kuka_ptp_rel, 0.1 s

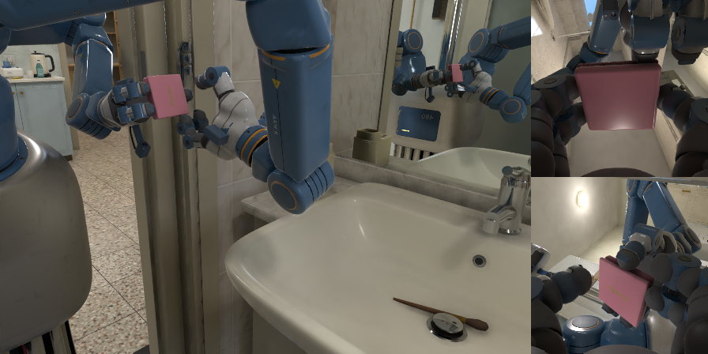R joints 49 56 15 105 42 102 23, 342 -192 1110, -14 90 41, -2 41 -91, 44, tips 0 -34 108, 15 32 110, -16 34 108. L joints 20 74 31 136 107 59 53, 299 -156 1113, 17 -95 25, 98 18 1, 58, tips 0 41 115, 14 -40 117, -17 -39 117. Torso joints 282. Camera -6 -704 1196, 66 67 -33, 72 -69 2

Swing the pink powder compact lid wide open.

R: PTP_REL {A1 1.07, A2 -0.46, A3 0.04, A4 1.45, A5 0.99, A6 -1.07, A7 -2.02}
R: GRIP(39.4)
L: GRIP(42.8)
